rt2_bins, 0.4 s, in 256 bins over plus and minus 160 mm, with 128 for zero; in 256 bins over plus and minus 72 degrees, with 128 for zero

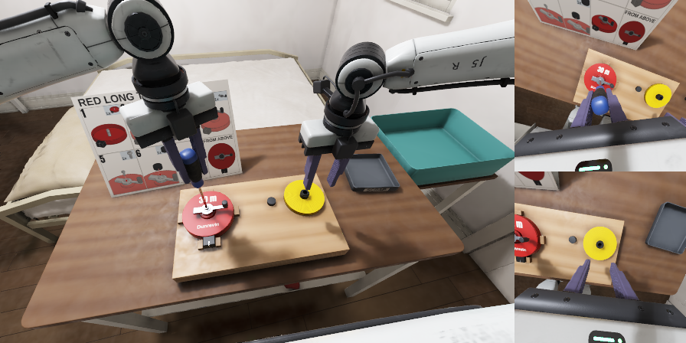R 424 -199 949, 0 0 -100, 2 -100 0, 48. L 440 80 1014, 0 0 -100, 49 -87 0, 29. Base. Head -8 50. Camera 146 -11 1346, 64 -9 -77, -14 -99 0

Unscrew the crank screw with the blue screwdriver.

0 128 128 128 128 128 128 158 128 128 128 128 128 211 213 128 128 128 128 128
